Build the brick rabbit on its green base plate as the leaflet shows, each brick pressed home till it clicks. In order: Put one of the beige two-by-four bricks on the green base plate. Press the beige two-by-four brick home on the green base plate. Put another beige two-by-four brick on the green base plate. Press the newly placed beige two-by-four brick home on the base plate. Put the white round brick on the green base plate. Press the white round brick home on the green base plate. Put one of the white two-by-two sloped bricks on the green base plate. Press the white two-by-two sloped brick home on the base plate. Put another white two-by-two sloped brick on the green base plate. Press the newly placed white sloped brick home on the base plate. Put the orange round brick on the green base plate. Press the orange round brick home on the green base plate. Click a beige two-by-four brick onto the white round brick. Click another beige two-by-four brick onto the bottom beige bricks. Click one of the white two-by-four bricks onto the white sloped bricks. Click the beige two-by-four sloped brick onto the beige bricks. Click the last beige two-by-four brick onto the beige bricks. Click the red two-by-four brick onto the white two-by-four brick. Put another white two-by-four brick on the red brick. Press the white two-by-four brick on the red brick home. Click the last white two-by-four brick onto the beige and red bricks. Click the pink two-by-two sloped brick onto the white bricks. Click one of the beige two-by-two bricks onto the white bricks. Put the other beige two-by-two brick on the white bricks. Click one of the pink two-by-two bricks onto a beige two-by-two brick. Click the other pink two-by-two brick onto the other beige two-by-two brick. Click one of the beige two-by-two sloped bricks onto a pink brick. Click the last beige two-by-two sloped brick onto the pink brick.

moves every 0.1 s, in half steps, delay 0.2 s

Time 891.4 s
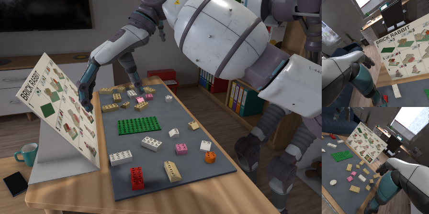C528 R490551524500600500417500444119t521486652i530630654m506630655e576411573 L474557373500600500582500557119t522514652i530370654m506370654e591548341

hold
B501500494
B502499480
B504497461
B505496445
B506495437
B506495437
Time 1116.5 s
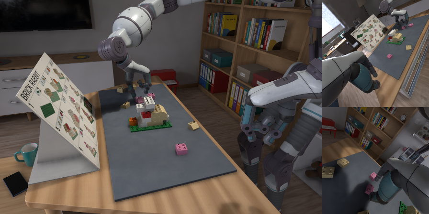C528 R477602481503600502583496556025t521526653i522590655m509554592e506506548 L561573353500600500598500478004t522460653i524425655m509446593e687484307

R499524502500502500500
R499534502
R497532501
R500526500
R501516498
hold
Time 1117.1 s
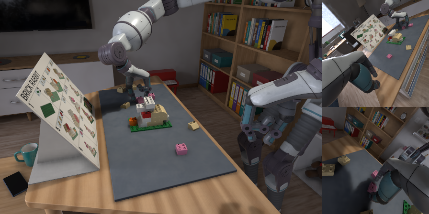C528 R477608482503600502583496556025t521526653i522590655m509554592e507509546 L561573353500600500598500478004t522460653i524425655m509446593e687484307

R500502500
hold
Rt500504500i500495500
Rt501505500i501493500
Ri501493500
Rt500504500i501493500
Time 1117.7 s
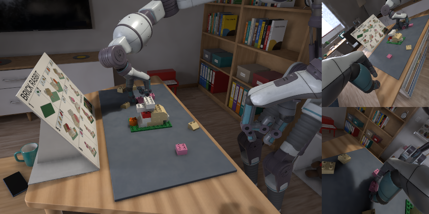C528 R477610481503600502583496556024t521527653i522589655m509554592e507510546 L561573353500600500598500478004t522460653i524425655m509446593e687484307

Rt500504500i501494500
Rt500504500i500496500
Rt500506499i501492498m500500499
Rt501514496i502484495m500500496
Rt502521494i504478492
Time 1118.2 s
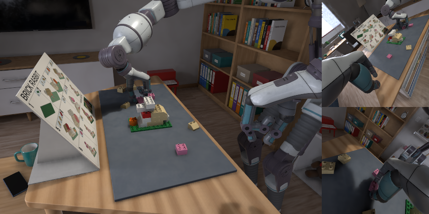C528 R477610481503600502583496556015t522532654i523581656m509554592e507510546 L561573353500600500598500478004t522460653i524425655m509446593e687484307

Ri503480493m500500496
Rt502522494i503479493m500500496
Rm500500496
Rm500500496
hold
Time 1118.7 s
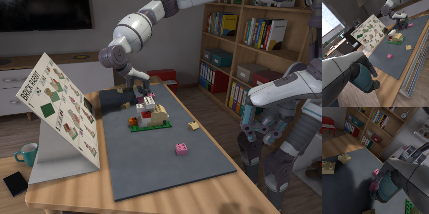C528 R477610481503600502583496556013t521532653i523578655m509554587e507510546 L561573353500600500598500478004t522460653i524425655m509446593e687484307

Rm500500496
R500498500e497492498
R500486500t503522494m500500497
R499470497m500501498
R500458491500510500500
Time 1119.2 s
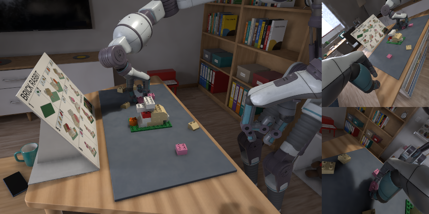C528 R477610481503600502583496556013t521533653i523578655m509554581e507509546 L561573353500600500598500478004t522460653i524425655m509446593e687484307

R503456481500522500500
R505458466500540500500
R506460453500554500500e498494499
R506462444501562498500e500494500
R505462441499564497500e501496507
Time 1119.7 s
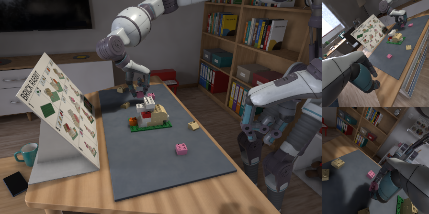C528 R478600478503600502590497543014t521533653i523578655m509555579e506507547 L561573353500600500598500478004t522460653i524425655m509446593e687484307

R508462440498566499500e503500515
R507462442498566499500e505496524
R508458440498566499500e505492528
R508462440498566499500e506494531
R508460440497568501500e507492536
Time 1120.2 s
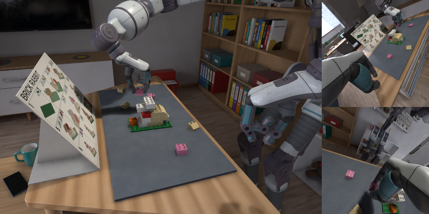C528 R479590463503600501599497489014t521533653i523578655m509555579e507505549 L561572353500600500598500478004t522460653i524425655m509446593e687484307

R506458439497568501500e509488537
R509466439496568500500e508490534
R509476439496568500500e508492532
R508486440497568501500e507492529
R509496443497564501500e505490524
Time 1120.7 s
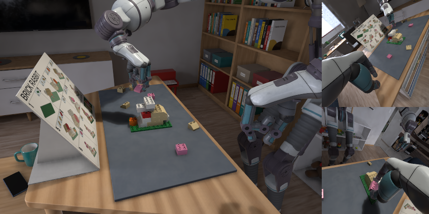C528 R481581447503600499577498436014t521533653i523578655m509555579e508503556 L561573353500600500598500478004t522460653i524425655m509446593e687484307

R508502449497556501500e503490515
R505508457497546501500e501490510
R504512468496536503500e500494504
R505516478496526503500e501496503
R502510488497514501500
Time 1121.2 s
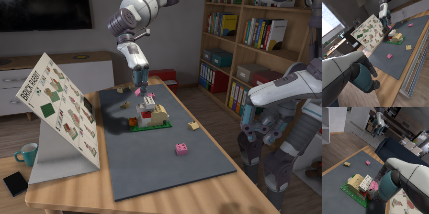C528 R483580434502600498535498406014t521533653i523578655m509555579e508500559 L561573353500600500598500478004t522460653i524425655m509446593e687484307

hold
hold
hold
hold
R500514500499502502500
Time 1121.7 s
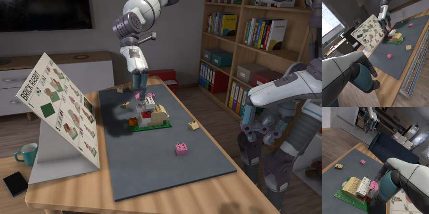C528 R483582431501600497523497403014t521533653i523578655m509555579e508499559 L561573353500600500598500478004t522460653i524425655m509446593e687484307

R499526502
R499530502500502500500
R500522500500502500500
R504514497
R506510497
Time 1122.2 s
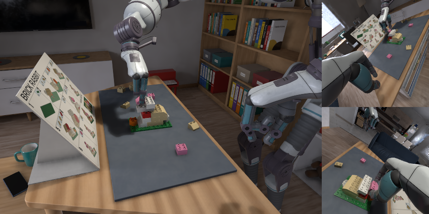C528 R483586431501600497522497403014t521533653i523578655m509555579e509501559 L561573353500600500598500478004t522460653i524425655m509446593e687484307

hold
R503502499
R502502505
R500502509t504523494i503480494
R501502503
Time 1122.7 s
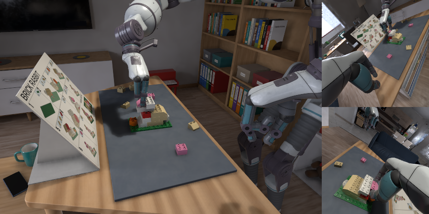C528 R484588431500600497522497402014t521533653i523578655m509555579e509502559 L561573353500600500598500478004t522460653i524425655m509446593e687484307

R503500495
R504502497
R500502504
hold
R500502500
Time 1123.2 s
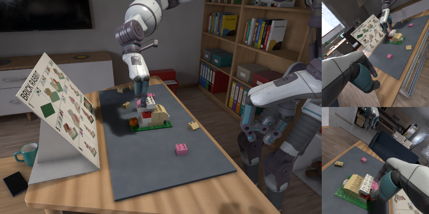C528 R484588431500600497522497402014t521533653i523579655m509555579e509503559 L561573353500600500598500478004t522460653i524425655m509446593e687484307

R499506497
R499510497
R500512500e497500496
R500514500
R500514500
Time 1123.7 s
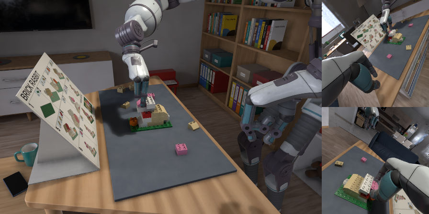C528 R484589431500600496522496402013t522533653i523579655m509555579e509503560 L561573353500600500598500478004t522460653i524425655m509446593e687484307

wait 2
R500514500t504525492i504475491
R500518500t505529490i505471489
R502518501t505530490
R502518501i505471489
R500518500
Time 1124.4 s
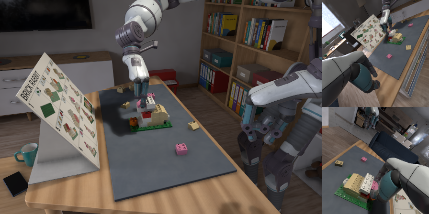C528 R484590431500600496522496402013t522533653i523578655m509555579e509503559 L561573353500600500598500478004t522460653i524425655m509446593e687484307

R498516499t503530490i506470488
R498508499
R502500501t501523494i502477492
R506498501t499507498i494491497
Rt498499500i493500499
Ri498500500
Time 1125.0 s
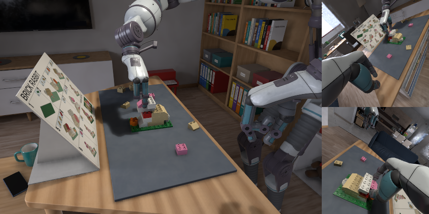C528 R484590431501600497521497402013t522534653i528579655m509555579e509503559 L561573353500600500598500478004t522460653i524425655m509446593e687484307

Rt501500500i499500500
Rt501500500i499500500
Rt501497500i499502499
Rt501493500i499508499m500499504
Rt501493500i499510499m500500507
Rt500497500i499506500m500500507
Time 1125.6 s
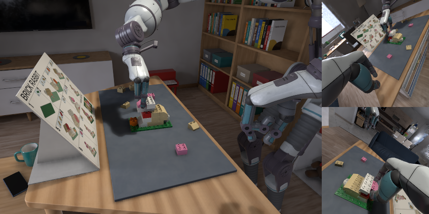C528 R484589431500600497522497402018t521530653i523581655m509555579e509503559 L561573353500600500598500478004t522460653i524425655m509446593e687484307

Rt500501500m499500508
Rt500503500i500499500m499499506
Ri500499500m500500503
Rm500500503
Rt499500500
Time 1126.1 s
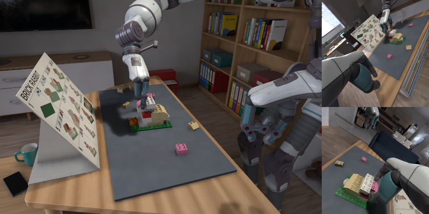C528 R484589431500600497522497402026t522526653i522590654m508554590e509503559 L561573353500600500598500478004t522460653i524425655m509446593e687484307

hold
R500494500
R500480500t500504500i500496500m500500499
R506464501t500500501i500499500m500501500
R516456504t500503500i500497500e499468513
R537464511t500499500i500501500m500500501
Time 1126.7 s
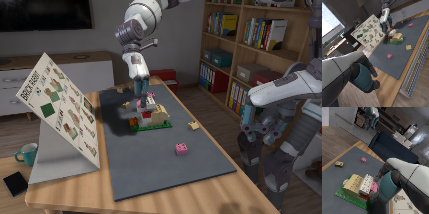C528 R484587431500600497522497402022t521529653i522588655m508554592e509502560 L561573353500600500598500478004t522460653i524425655m509446593e687484307

R563480519t500499500
R581510522
R583532523e511502529
R581552522e510510519
R575562521501498498500
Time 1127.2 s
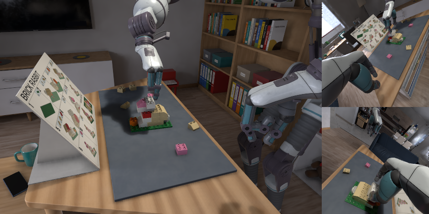C528 R498582435500600497522497402023t521528653i522588655m509554593e510497566 L561573353500600500598500478004t522460653i524425655m509446593e687484307

R565566518
R547568515
R534564510500500500500
R524554506e503522495
R514544503e499514493
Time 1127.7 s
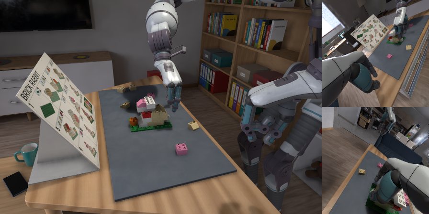C528 R514598439501600497522497403023t521528653i522588655m509554593e513502570 L561573353500600500598500478004t522460653i524425655m509446593e687484307

R500538500
R492534498
R488524498
R488516498
R490508497
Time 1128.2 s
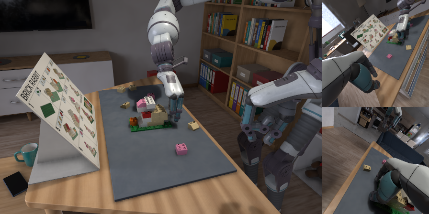C528 R515609440501600497522497403023t521528653i522588655m509554593e513507568 L561573353500600500598500478004t522460653i524425655m509446593e687484307

R490504497
R484500496
R478500495
R474500493
R473502494
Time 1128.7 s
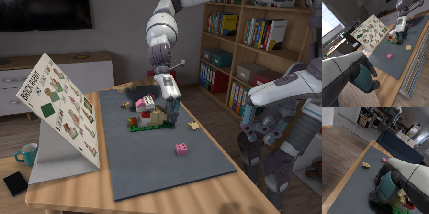C528 R511610439501600497522497403023t522528653i522588655m508554593e513509566 L561573353500600500598500478004t522460653i524425655m509446593e687484307

R475502495
R480502496
R484502496
R494500499
R503496502e497488501
